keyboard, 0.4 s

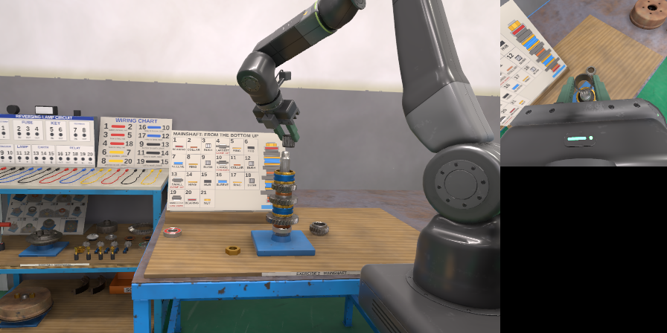R 111 73 1018, 45 69 56, 78 0 -62, 35. Base. Camera 403, 1 16 99, 100 -3 0

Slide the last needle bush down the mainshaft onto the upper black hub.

> a8 f1 s9 x12
